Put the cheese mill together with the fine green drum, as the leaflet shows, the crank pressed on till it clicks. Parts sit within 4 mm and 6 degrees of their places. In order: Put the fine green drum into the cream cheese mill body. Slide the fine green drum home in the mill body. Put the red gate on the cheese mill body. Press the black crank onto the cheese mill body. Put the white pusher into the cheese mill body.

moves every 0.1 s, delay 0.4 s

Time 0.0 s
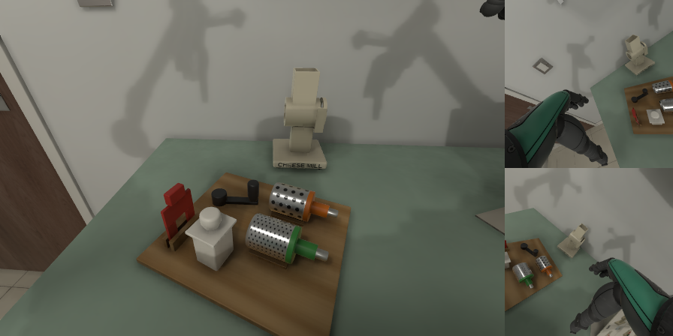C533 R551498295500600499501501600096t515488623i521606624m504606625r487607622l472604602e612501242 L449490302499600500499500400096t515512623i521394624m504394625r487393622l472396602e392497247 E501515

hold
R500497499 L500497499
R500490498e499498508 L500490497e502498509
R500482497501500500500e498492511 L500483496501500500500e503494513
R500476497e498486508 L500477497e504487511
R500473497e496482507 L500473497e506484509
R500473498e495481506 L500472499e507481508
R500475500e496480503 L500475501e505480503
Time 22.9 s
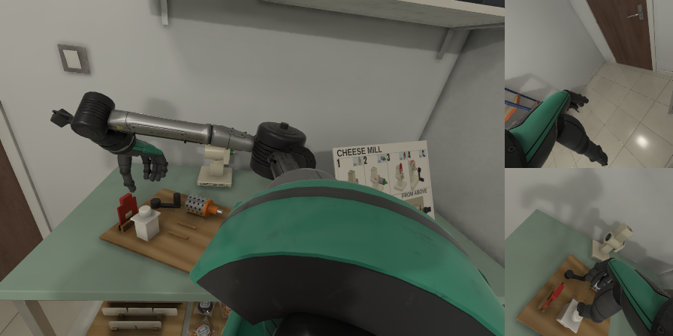C528 R434584372500600500525500597044t515517624i521576625m504576625r488577622l473579609e513544352 L392498207500600500595500470096t515512623i521394624m504394625r487393622l472396602e426511143 E427526

hold
hold
R499507505
R497514509
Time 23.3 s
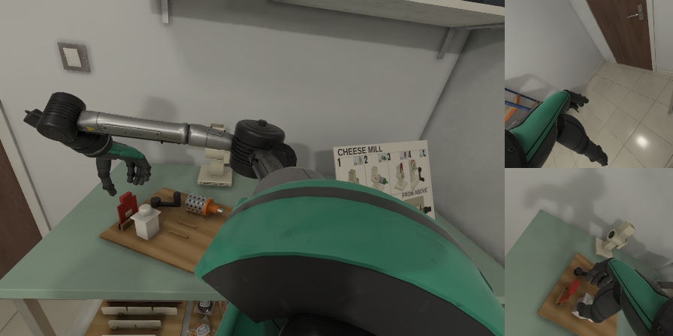C528 R428584369500600500530500595044t515517624i521576625m504576625r488577622l473579609e506543351 L393497207500600500595500470096t515512623i521394624m504394625r487393622l472396602e426511143 E427526

R497519510
R497520508t500502500i500498500m500498500r500497500l500497500
R499518505t500505500i500496500m500496500r500495500l500495500
R500515502m500496500r500495500l500495500
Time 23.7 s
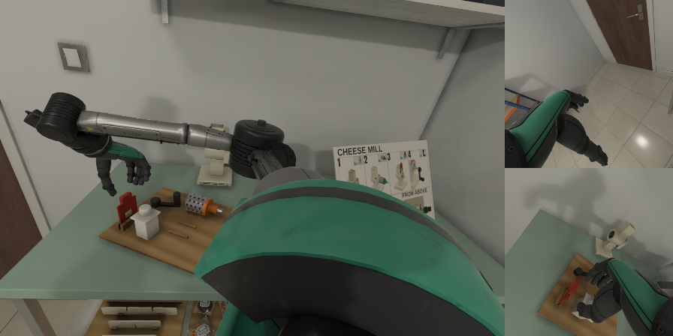C528 R428585370500600500530500595044t515517624i521576625m504576625r488577622l473579609e506543351 L393497207500600500595500470096t515512623i521394624m504394625r487393622l472396602e426511143 E427526

Ri500496500m500496500r500495500l500495500
R501502500t500503500i500496500m500496500r500495500l500495500
Rt500503500i500496500m500496500r500495500l500495500
R500500500t500503500i500496500m500496500r500495500l500495500
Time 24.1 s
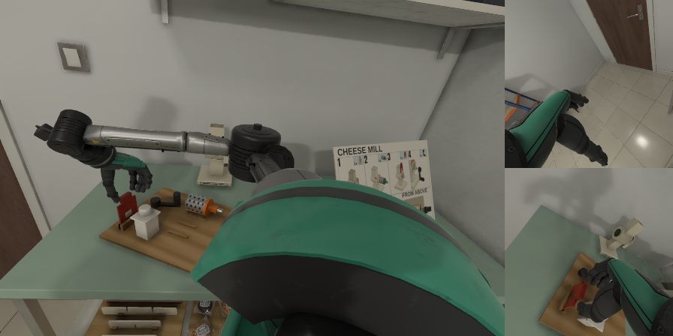C528 R427593373500600500530500595041t515519624i521574625m504574625r488575622l473577609e505546351 L393497207500600500595500470096t515512623i521394624m504394625r487393622l472396602e426511143 E427526

Rt500503500i500496500m500496500r500495500l500495500
Rt500499500i500501500m500496500r500495500l500495500
Rm500496500r500495500l500495500
Rm500496500r500495500l500495500
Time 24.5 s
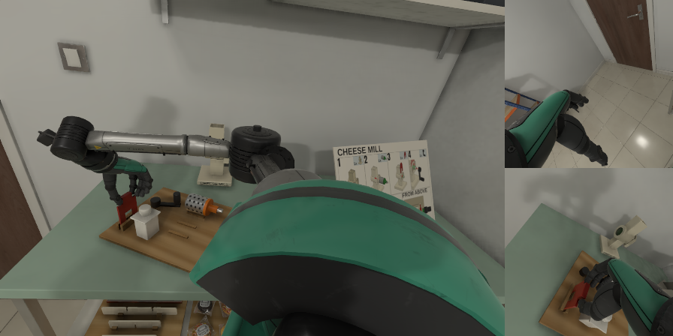C528 R427595373500600500530500595031t515523624i521569625m504569625r488568622l473570609e505546351 L393497207500600500595500470096t515512623i521394624m504394625r487393622l472396602e426511143 E427526

Rm500496500r500495500l500495500
Rm500496500r500495500l500495500
Rm500496500r500494500l500495500
Rm500496500r500494500l500495500
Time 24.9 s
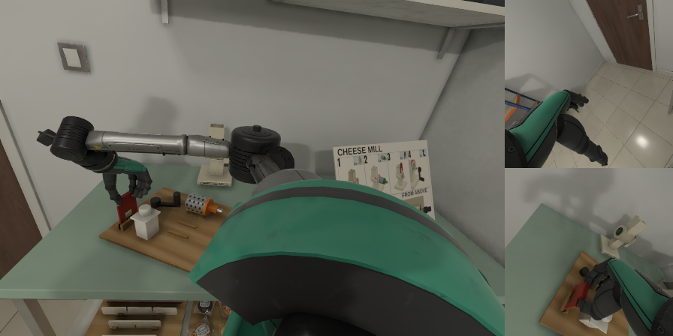C528 R427595373500600500530500595029t515523624i521569625m504564625r488562622l473564609e505546351 L393497207500600500595500470096t515512623i521394624m504394625r487393622l472396602e426511143 E427526

Rm500496500r500495500l500495500
Rm500496500
Rm500495500
Rm500495500
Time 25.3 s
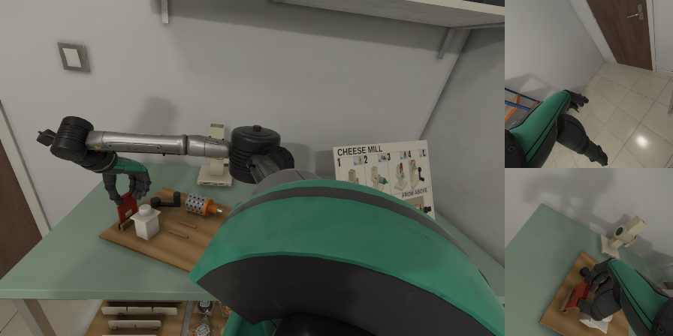C528 R427596373500600500530500595027t515523624i521570625m504560625r488556622l472558609e505546351 L393497207500600500595500470096t515512623i521394624m504394625r487393622l472396602e426511143 E427526

Rt500503500m500501500r500506500l500504500
Rt500509499i500497500m500500499l500505500
Rt500506500m500498500r500499500l500499500
Rt500502500i499500500m500500501r499500500l500499500
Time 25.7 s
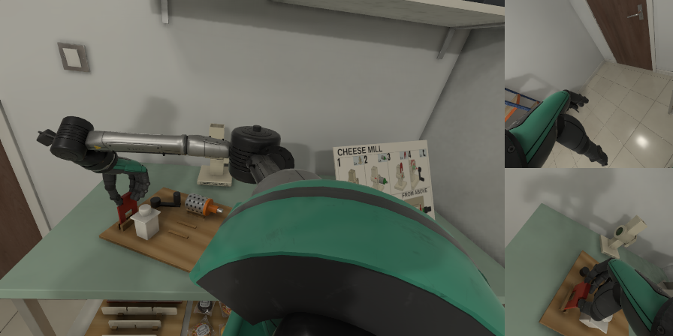C528 R427596373500600500530500595025t515523624i521570625m504555625r488551622l472553609e505546351 L393497207500600500595500470096t515512623i521394624m504394625r487393622l472396602e426511143 E427526

Rt500506499i499496499m500499500r500501500l500502500
Rt501512497i499494498
R500496500t501515496i500492498m500498498
R500487500
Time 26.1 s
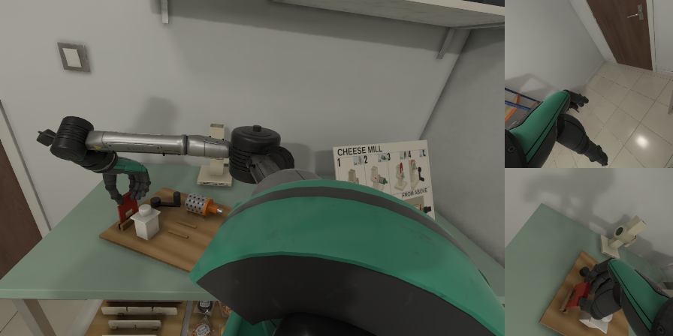C528 R427595373500600500530500595020t515526624i521570626m504553625r488556622l472557609e505546351 L393497207500600500595500470096t515512623i521394624m504394625r487393622l472396602e426511143 E427526

R502476500t501513497i500489498m500497499r500499500l500499500
R505468501
R512464505t501511498
R522463512t502511498
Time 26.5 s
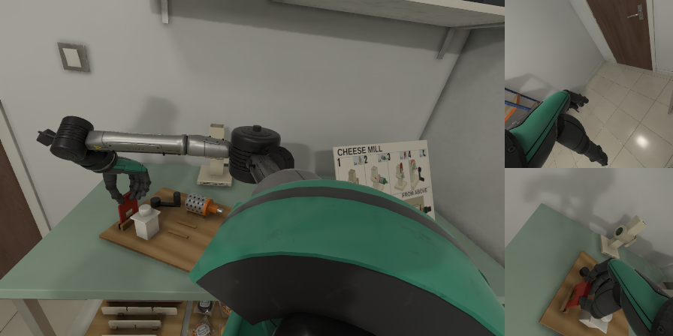C528 R427595373500600500530500595018t515528624i521571625m504552625r488557622l472558609e505546351 L393497207500600500595500470096t515512623i521394624m504394625r487393622l472396602e426511143 E427526

R533465518
R540469521
R543475523
R544478525
